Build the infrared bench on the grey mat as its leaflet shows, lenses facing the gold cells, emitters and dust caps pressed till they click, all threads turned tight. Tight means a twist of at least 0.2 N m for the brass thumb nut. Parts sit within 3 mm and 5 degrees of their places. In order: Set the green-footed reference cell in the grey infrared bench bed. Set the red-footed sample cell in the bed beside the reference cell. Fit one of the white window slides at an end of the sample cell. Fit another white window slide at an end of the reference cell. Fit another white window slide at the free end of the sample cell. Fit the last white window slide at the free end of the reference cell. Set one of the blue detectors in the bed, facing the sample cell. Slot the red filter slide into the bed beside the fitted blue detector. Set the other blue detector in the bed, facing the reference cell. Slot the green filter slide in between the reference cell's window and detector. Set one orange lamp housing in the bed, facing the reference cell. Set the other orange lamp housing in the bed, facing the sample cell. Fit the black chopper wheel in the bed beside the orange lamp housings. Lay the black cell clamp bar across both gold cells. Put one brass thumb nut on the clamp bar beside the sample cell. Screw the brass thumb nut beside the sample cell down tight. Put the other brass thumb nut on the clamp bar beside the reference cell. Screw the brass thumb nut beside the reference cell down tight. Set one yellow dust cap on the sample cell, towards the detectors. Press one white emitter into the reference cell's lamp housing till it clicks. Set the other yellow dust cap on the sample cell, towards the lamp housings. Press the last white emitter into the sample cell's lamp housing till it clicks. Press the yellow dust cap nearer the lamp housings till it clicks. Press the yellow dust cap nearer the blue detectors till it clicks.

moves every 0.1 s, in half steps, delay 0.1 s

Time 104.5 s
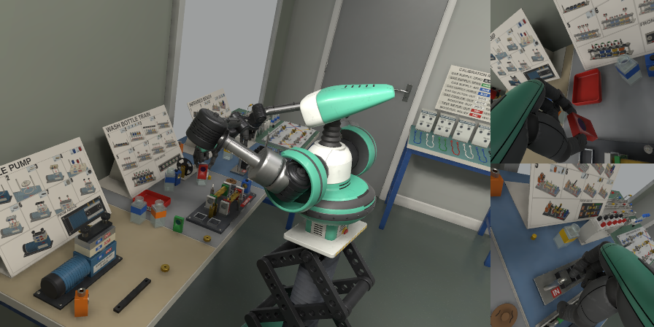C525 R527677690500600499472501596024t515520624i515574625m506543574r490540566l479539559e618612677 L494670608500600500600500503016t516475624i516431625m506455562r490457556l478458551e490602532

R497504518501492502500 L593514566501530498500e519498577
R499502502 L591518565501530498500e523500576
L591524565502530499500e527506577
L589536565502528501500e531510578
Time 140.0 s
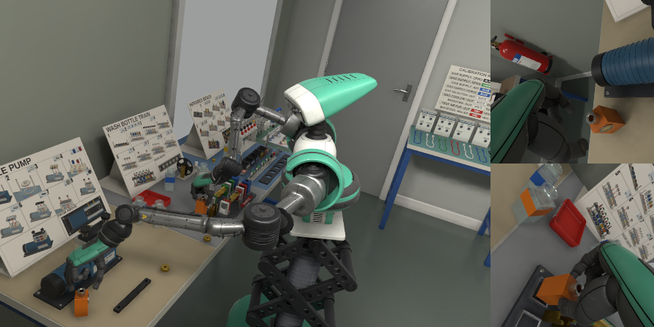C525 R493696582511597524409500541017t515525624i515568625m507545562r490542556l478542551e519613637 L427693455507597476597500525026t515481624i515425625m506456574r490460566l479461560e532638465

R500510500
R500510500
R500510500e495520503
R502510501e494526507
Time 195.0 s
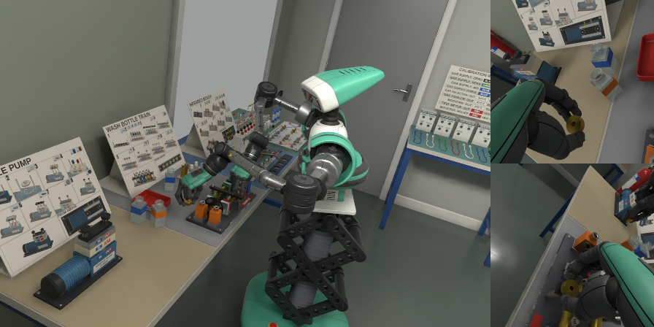C525 R530695607499600502444501417018t514530624i523562625m506564625r490543556l478541551e545620709 L480685561500600500593500536018t515470624i524437625m506437625r490458556l478458551e562633506

R500500500500600500500t502518495e477514443
R500500500498612499500t503517495
R500500500500616500500t503516495e476516401
R502500501500618500500i499490497
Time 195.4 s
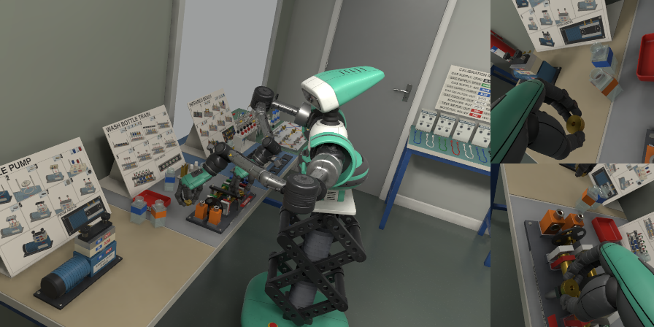C525 R530695607501600501402502479018t514530624i523563625m506564625r490543556l478541551e540624694 L480685561500600500593500536018t515470624i524437625m506437625r490458556l478458551e562633506

R502500501502616501500t501512497i499492498m500493498e486552400
R504500501502598501500t500505499i499497499m500497499e494584429
R504502501502572501500t499500500i499500500m500501500
R503502503501540498500t500499500i499501500m500501500
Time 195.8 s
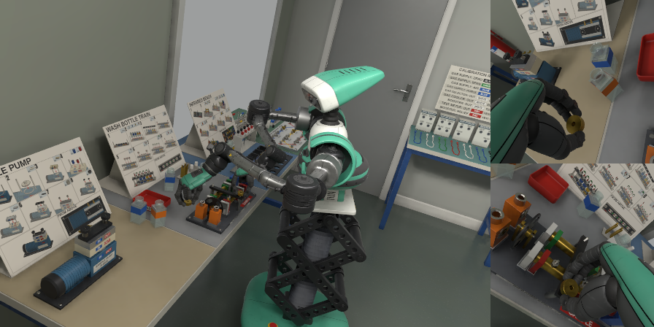C525 R529695607501600500411501546020t514530625i524564626m506565625r490543556l478541551e538636679 L480685561500600500593500536018t515470624i524437625m506437625r490458556l478458551e562632506

R506502502501516498500t500498500i499501500m500501500
R504500501t500497500i500501500m500502500
Ri500500499 Lt501477492i498514495m500510496l500500499
hold
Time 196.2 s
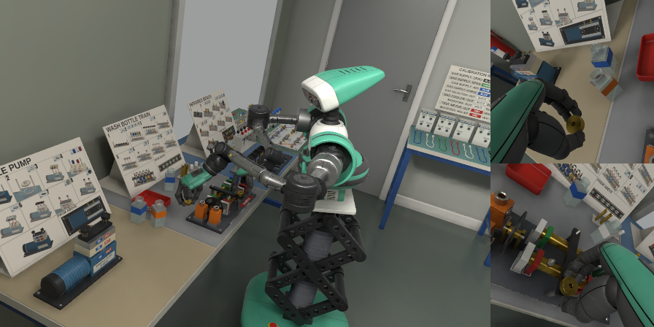C525 R530695607502600501415502552026t514527625i523568626m506568625r490543556l478541551e538638678 L480685561500600500593500536018t514470624i524437625m506437625r490458556l478458551e562632506

Rm500499500
R500498500499498502500m500499500
R500498500499478504500
R498498499499454504500e498496533 Lt504477492
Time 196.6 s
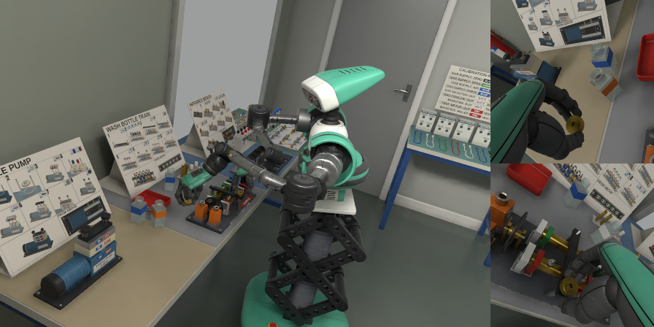C525 R530695607501600500412501547026t514526625i523568625m506567626r490543556l478541551e538637679 L480685561500600500593500536018t513470624i524438625m506437625r490457556l478458551e562632506

R500498500499426504500i499498500
R499500502499402502500i499499500
R499498502500390500500e514486607
R501498502500388500500t500499500i501501500r500499502l500499502
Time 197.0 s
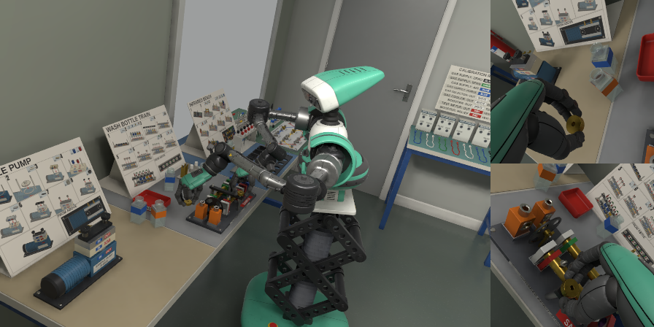C525 R530695607500600501401500484025t514526625i522566625m506567626r490543556l478541551e539634695 L480685561500600500593500536018t514470624i524437625m506437625r490457556l478458551e562633506

R501500504500386500500r500498506l500499503e530486601
R499500504498388499500t501500500r500499504
R499498502498398499500r500500503
R499500502498412499500r500500502l500500502
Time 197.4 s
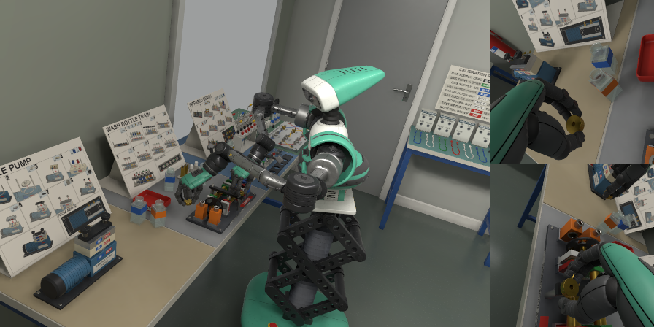C525 R530695608500600501443500418026t515526625i523567625m506567626r490542561l478540554e545631712 L480685561500600500593500536018t514470624i524437625m506437625r490457556l478458551e562632506

R498500501498420499500
R496498501499422498500m501500500r500500502
R496498501500422500500r500500502l500500502
R498500499500418500500e493572483
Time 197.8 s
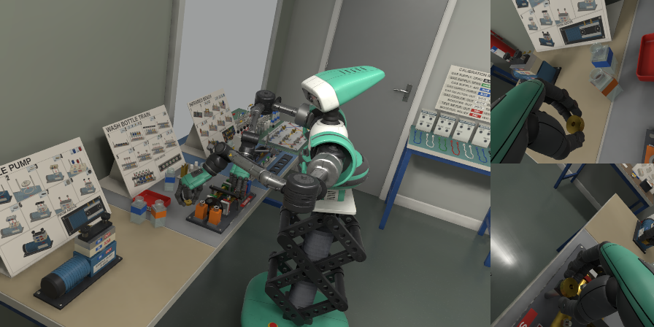C525 R529695608499600500504500400026t515526625i523567625m507567626r490542564l478540557e546632713 L480685561500600500593500536018t514470624i524437625m506437625r490457556l478458551e562632506

R500502500501404498500r500500502e488594463
R499502502501392498500r500499501l501500501
R500500500500386500500r500499501
R501500498500392500500r500499501 Lt505477492
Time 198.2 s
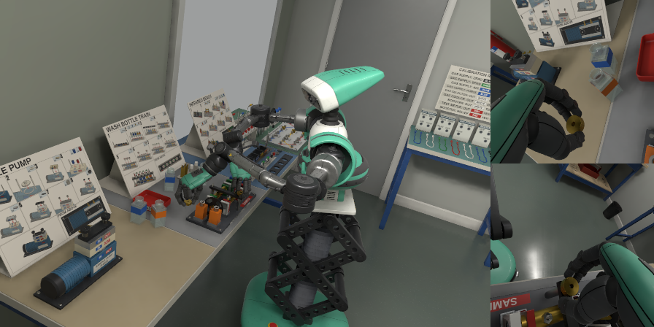C525 R529695608500600500565500424027t515526625i523567625m507568626r490541565l478540558e542646701 L480685561500600500593500536018t514470624i524437625m506437625r490457556l478458551e562633506

R502498499500414500500l500499501e484498420
R500498500500440500500
R499500502502470501500
R500502500502490501500l501500501
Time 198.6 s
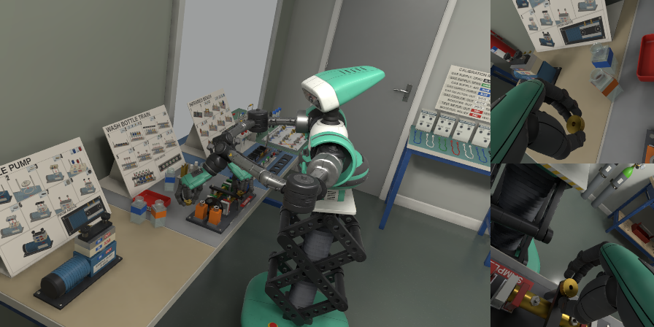C525 R529695608501600500592499462027t515526625i523567625m507567626r490540566l478539559e540646689 L480685561500600500593500536018t516470624i524437625m506437625r490457556l478458551e562632506

R500500500
hold
Rt500505500i500497500m500495500
R500500500t500506500i500496500m500494500
R500500500499508502500i500496500m500499499
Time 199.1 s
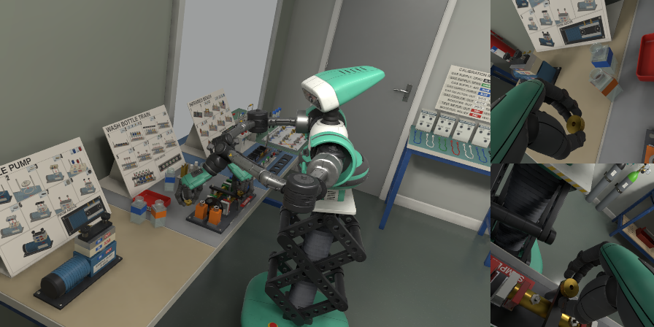C525 R529695608501600500593499462023t515528625i524566625m507566626r490540566l479539560e540646688 L480685561500600500593500536018t516470624i524437625m506437625r490457556l478458551e562632506

R500502500499530502500t501507498i500498499m499495498
R499502502500554500500t502517494i499493498m499490496r500500497l500500498e507498552
R499500502500582500500 Lt502477492i497514495
R501500502499602502500t502517495i499492498r500500497l501500497
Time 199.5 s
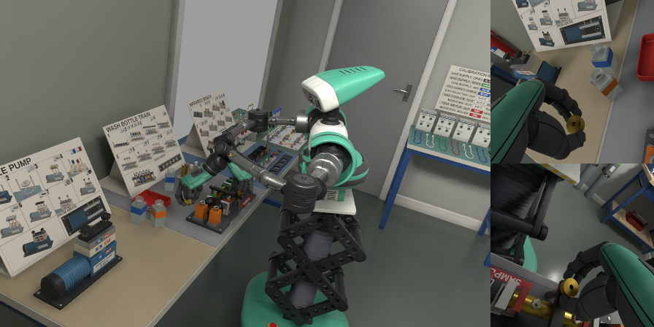C525 R529695608500600500579500438019t515531624i524565625m506564625r490540564l479539558e541645698 L480685561500600500593500536018t516470624i524437625m506437625r490457556l478458551e562632506

R501498502499610502500t502519493i498490497m500490496r500500497e525480589
R501498502498608499500t503522492i498488496m500488495r500500497l501500498
R502498501498598499500r500500497l500500498
R502498501498590501500r500500497l500500498
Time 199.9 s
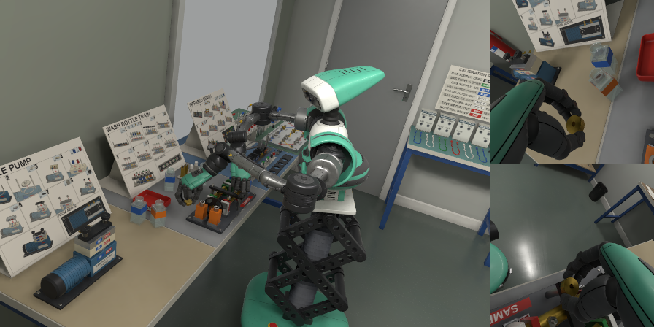C525 R529695608500600501513501401018t514532624i524565625m507564625r490540561l479539555e546640713 L480685561500600500593500536018t515470624i523437625m506437625r490457556l478458551e562633506

R504498501499588502500t503521493i498489497m499489496l500500498
R504498501500590500500t503520493i498490497r500501497l500501498
R504498499500592500500l500501498
R502498499500600500500t503518494m500489496
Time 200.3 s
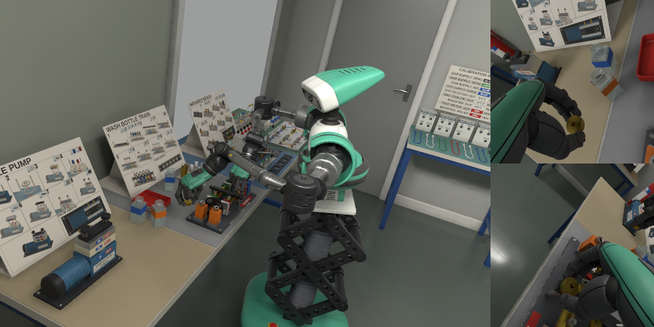C525 R530695608501600500450501413018t514532624i524565625m506564626r490540558l479540553e546638713 L480685561500600500593500536018t515470624i523437625m506437625r489457556l478458551e562633506

R503498497500608500500t503517494i498490497m500490496r499501499l500501499
R503498497501614502500t503516495
R503498497501614502500i498491497r500502499l500501499e474524394
R503498497502614501500e480518387
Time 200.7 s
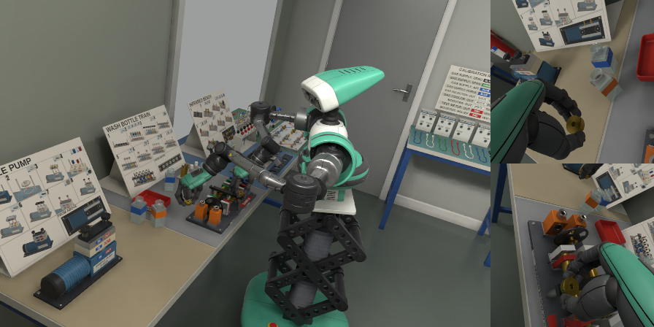C525 R530695608501600499404500474018t514532624i524565625m506564625r490541556l478541551e541643697 L480685561500600500593500536018t515470624i523437625m506437625r490457556l478458551e562633506

R504496495502610499500t502512496i498493498m500493497e485494389
R503496497502592501500t501504499i500498499m500498499r500499500e492490408
R505496497502566501500t500499500i500501500m500501500l500500501
R505496497502536501500i500501500e500504465
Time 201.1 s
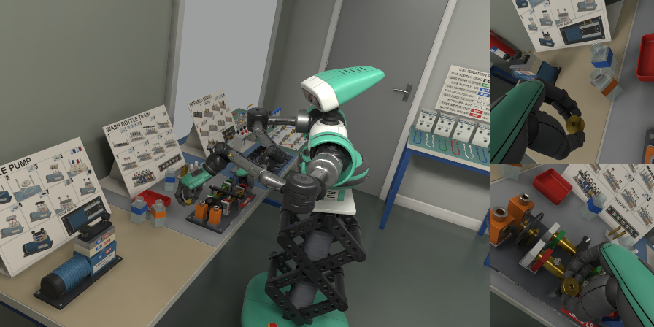C525 R530695607500600499410500544020t514531624i524565625m506565626r490542556l478542551e539644680 L480685561500600500593500536018t515470624i523437625m506437625r489457556l478458551e562633506

Rt501498500i500501500m500501500
R502498501t501497500i500501500m500501499
Rm500500499
R502498501502496499500
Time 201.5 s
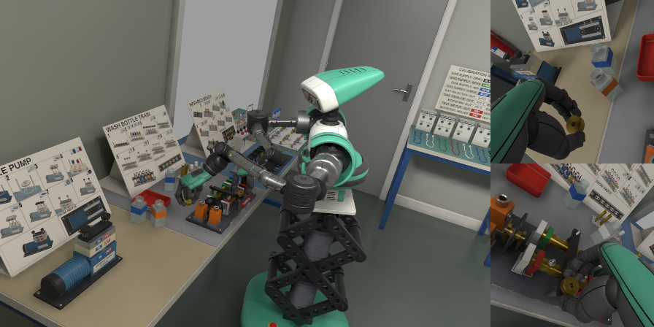C525 R530695607500600500415500552025t515528624i525568625m506568626r490542556l478542552e539643678 L480685561500600500593500536018t515470624i523437625m506437625r490457556l478458551e562633506

R500498500502478499500
R498498501502452501500e497472537 Lt501477492
R497498503500422500500e499452566
R499498504500400500500i500499500
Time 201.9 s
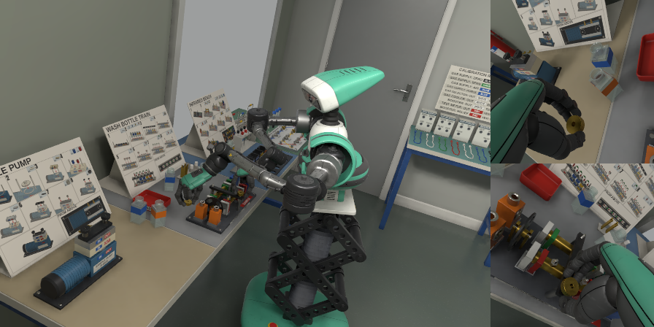C525 R530695607500600501405500530026t515528624i525568625m506568625r490542556l478542552e538638685 L480685561500600500593500536018t514470624i523437625m506437625r490457556l478458551e562632506

R501500504500390500500t500499500r500499502l500499501e512464604
R499500504500386500500i499499500r500498503
R499500504500386500500r500498503l500500501e529480599
R499498502498388499500r500500505l501498503
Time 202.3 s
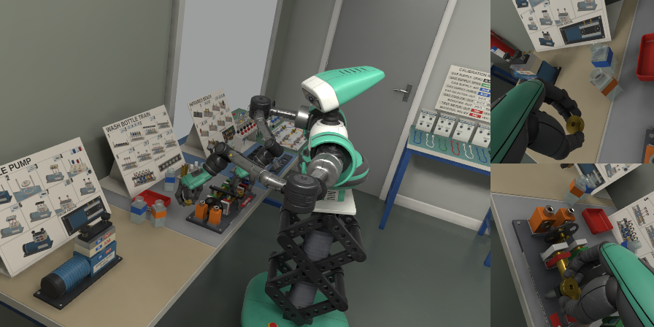C525 R530695608500600502412500453026t515527624i524567625m506568625r490540558l478541553e542632706 L480685561500600500593500536018t514470624i523437625m506437625r490457556l478458551e562633506

R499498502499400498500r500500504l501499503
R498498501498412499500
R496498501498418499500r500500502l500500502
R496500501500422500500r500500502
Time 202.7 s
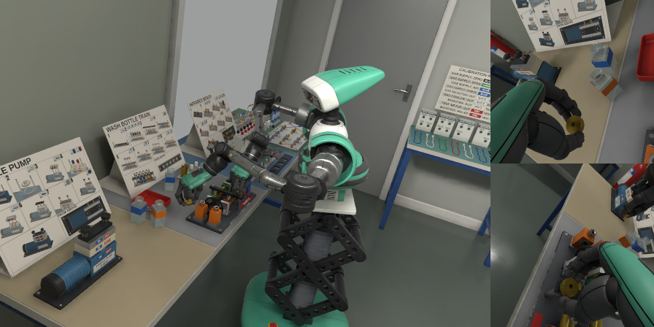C525 R530695608499600501464501407026t515527624i524567625m506568625r490540563l478540556e546629713 L480685561500600500593500536018t514470624i523437625m506437625r490457556l478458551e562632506

R496500501500424500500l500500502 Lt504477492
R498502499499418498500r500500502e493576483
R500502500501402498500l500500502
R499502502501390498500
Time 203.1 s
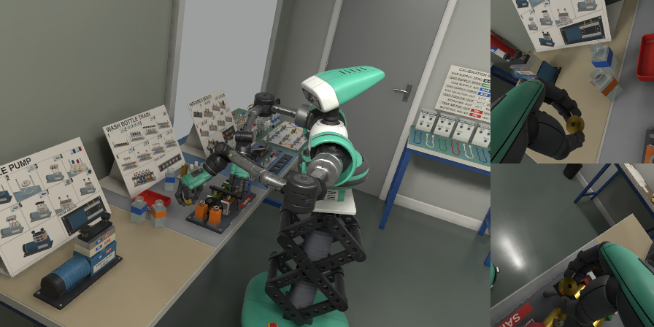C525 R529695608499600501531501405026t515527624i524568625m506568625r490540566l478540558e544640709 L481685561500600500593500536018t514470624i523437625m506437625r490457556l478458551e562633506

R498498499500386500500l501499501
R501500498498394499500t500503500
R501500498500416500500t500504500
R500500500500452500500
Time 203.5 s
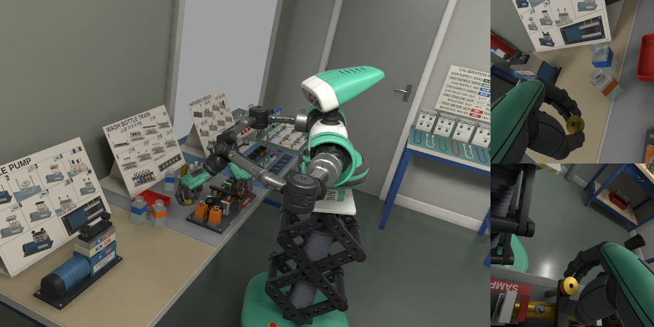C525 R529695608500600499584499446025t515528624i524567625m506568625r490540566l479539559e540645692 L480685561500600500593500536018t514470624i523437625m506437625r490457556l478458551e562633506

R500498500502502501500i500498500m500498500e499492502
R501500502501548502500t502514496i499491498m500492498r500501498l500501499e507492546
R501500504501584502500t503526490i498486496m499487495r500500497l500500497
R501500502500604500500t505531486i498483494m499486493e523486590
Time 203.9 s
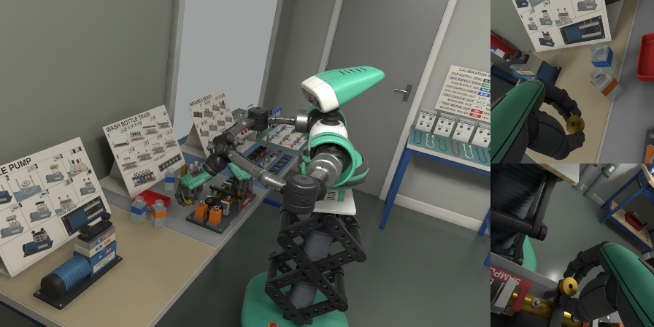C525 R529695608499600500578501437019t514532624i524566625m506565625r490540565l479539558e541644699 L480685561500600500593500536018t514470624i523437625m506437625r490457556l478458551e562632506

R501498502498608499500t505529487r500500497l501500497
R502498501498604501500t506529487i497482494m500486494r500500497
R502496499498596501500r500500497l501501498e517450549
R502496499498588501500t505527488i497483494m500488495r500500497l500500498e512458531
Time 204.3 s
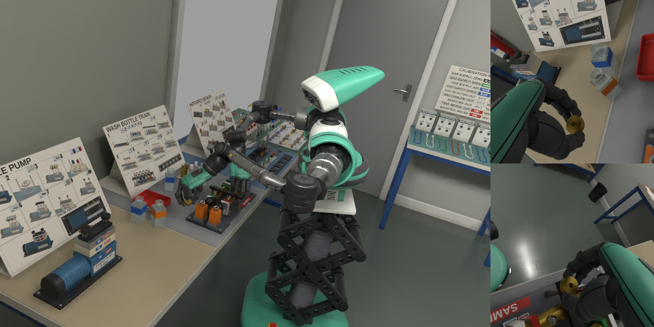C525 R529695608499600501513501401016t514533623i524565625m506563624r491540561l479539555e545637713 L480685561500600500593500536018t514470624i523437625m506437625r490457556l478458551e562633506

R504496499500584500500t504525490i498485495m500490496l500500498
R502496499500586500500t504523491r499501498l500500498
R503498497500588500500t504521492i498487496m500491497r499501498l500501498
R503496497499596502500t504520493m500492497
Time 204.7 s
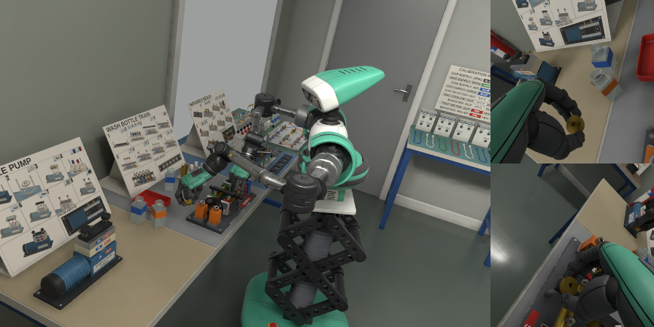C525 R529695608500600501453501412017t514533623i524565625m506564624r490540558l479540552e545634713 L480685561500600500593500536018t514470624i523437625m506437625r490457556l478458551e562632506

R503496497499606502500t504519493i498488496r500501499l500501499
R502496494499614502500m500492497l500501499
R502496494500614500500t504518494i498489497r500502499e472522398
R502496494500614500500t505520493i498489497
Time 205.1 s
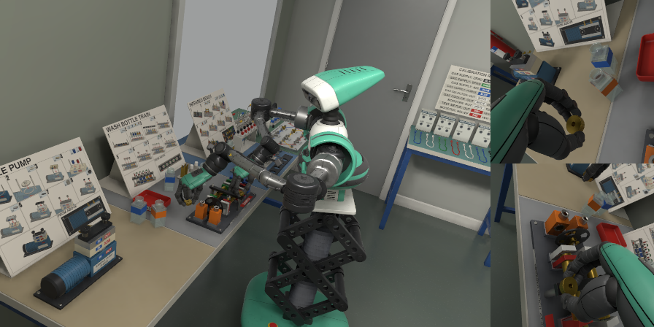C525 R530695608500600500405500469017t513532624i524565625m506564625r490541557l478541551e540639698 L480685561500600500593500536018t514470624i523437625m506437625r490457556l478458551e562632506

R501496496502614501500t505517494i498491497m500493497e486504387
R501496496502596501500t502508498i499496499m500497499r500499500
R501496496502572501500t500499500i500501500m500501500e499508433
R501496498502542501500m500501500
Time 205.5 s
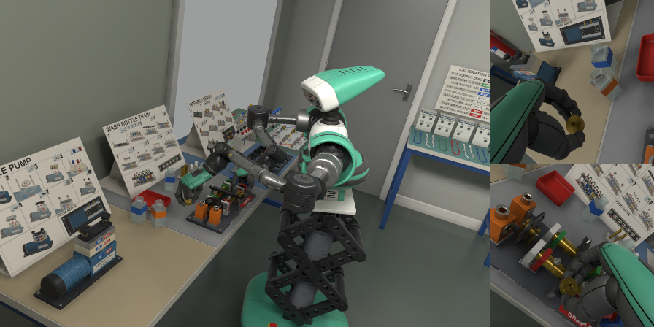C525 R530695607500600500411500546020t512531624i524565625m506565625r490541556l478541551e539642680 L480685561500600500593500536018t514470624i523437625m506437625r490457556l478458551e562632506

Rt501499500i500502500m500501500
R501498498502504499500t501499500i500502500m500501500
R502500501
R502500501501498498500i500499499m500501499
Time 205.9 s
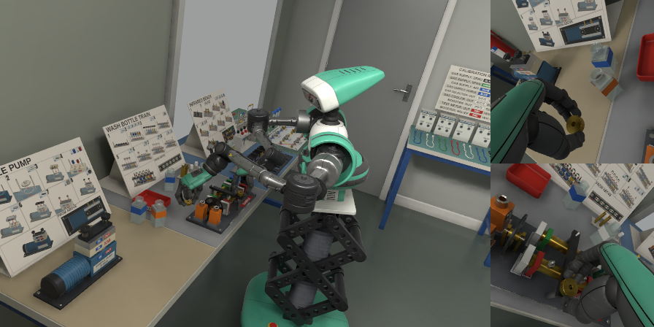C525 R530695607500600501415500552024t513528624i524567625m506567625r490541556l478541551e539642677 L480685561500600500593500536018t514470624i523437625m506437625r490457556l478458551e562633506

R502500501501482498500i500499500m500500499
R500500500498458499500
R499502502498428499500
R501500502500404500500e503464587
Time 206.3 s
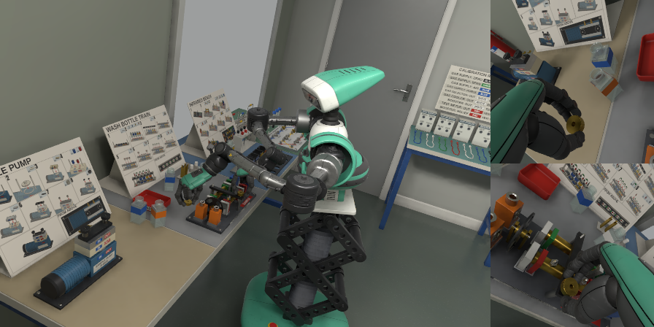C525 R530695607501600500406501533024t513529624i524567625m506567624r490541556l478541551e538640685 L480685561500600500593500536018t514470624i523437625m506437625r489457556l478458551e562633506

R501498502500392500500
R501498502500388500500e519470602
R499500504500386500500m500499500
R499500504500386500500
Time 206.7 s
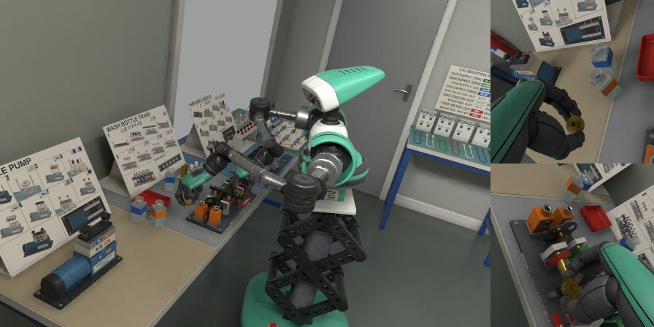C525 R530695607500600502410501457024t513528624i524567625m506567624r490541556l478541551e542633705 L481685561500600500593500536018t514470624i523437625m506437625r490457556l478458551e562633506

R499498504498396499500t500499500r500500501l500500501e526470560
R499498502498410499500
R498498501499420498500r500500501
R496500501499422498500
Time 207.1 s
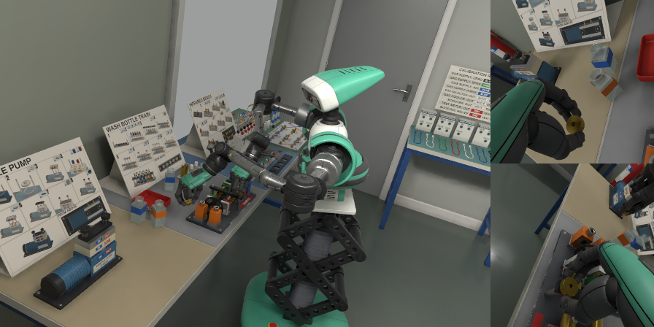C525 R530695608499600502461501408024t513527624i524567625m506567624r490541557l478541551e546628713 L480685561500600500593500536018t514470624i523437625m506437625r489457556l478458551e562632506

R496498501498422499500
R498500499498418499500e493568488
R500502500500406500500i500499499
R499502502500394500500r500500501l500499501
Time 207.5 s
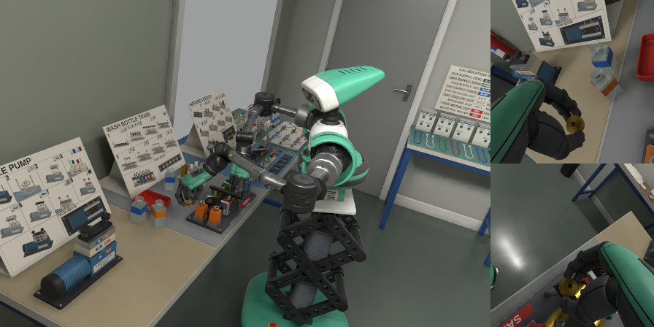C525 R529695608500600501518501402025t513527624i524567625m506567624r490541557l478541552e544639710 L480685561500600500593500536018t514470624i523437625m506437625r490457556l478458551e562633506

R500498500500388500500t501500500r500500502
R501500498500390500500t502502501i500501501m500501501r500499508l501498508
R501500498500410500500t502504501m500501501
R500500500500442500500t501502500
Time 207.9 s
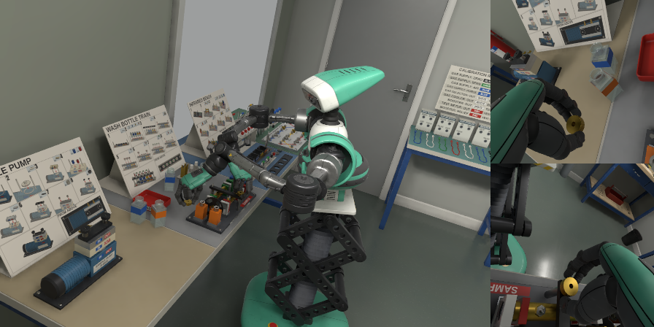C525 R529695608499600499582500443025t514528625i524568625m506567625r490540563l479539557e540645693 L480685561500600500593500536018t514470624i523437625m506437625r490457556l478458551e562633506

R499498502502492501500t501509497i499495498m500495498r500500501l500500501
R501500502502540501500t502520493i498489497m500490496r500500497l500500498e504492535
R501500502502578501500t503530487i498485495m499486494l501500497
R501498502499600502500t505532486i498485495m499485494r500500497
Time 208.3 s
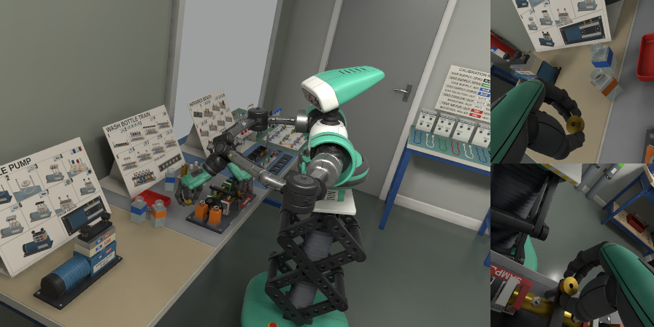C525 R529695608500600500580500440019t514532624i524565625m506565624r490540564l479539558e541644698 L480685561500600500593500536018t514470624i523437625m506437625r490457556l478458551e562632506

R504498501499608502500i498484495r500500497l501501497e524476587
R504498501498606501500
R502496501498598501500t505530487r500500497l500500498
R502496499498588499500t505528488i498485495m500487495r500500497l500500498
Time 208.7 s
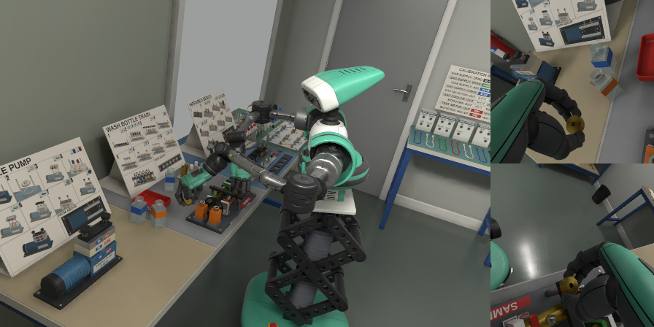C525 R529695608499600501516501401017t514533623i524565625m505564624r491540560l479540555e545637712 L480685561500600500593500536018t514470624i523437625m506437625r490457556l478458551e562633506

R504498499500584500500t504526490i498486496m500489496l500500498e507492517
R504498499500588500500t504525490i498487496m500490496r499501498l500501498e503518503
R503498497500594500500t504523491i498488496
R503498497499602502500t504522492i498489497m500491496l500501499
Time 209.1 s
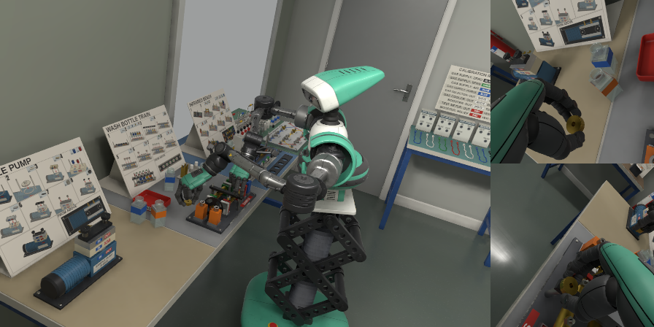C525 R530695608500600501455501411017t514532624i524565625m506564624r490541557l479540552e546638713 L480685561500600500593500536018t514470624i523437625m506437625r490457556l478458551e562632506

R503496497499610502500t504521492r500501499l500501499
R502496494499614502500i498490497m500491497e470520412
R502498494500614500500t504520493r500501499l500501499
R502498494502614501500m500492497r500502499e479522389
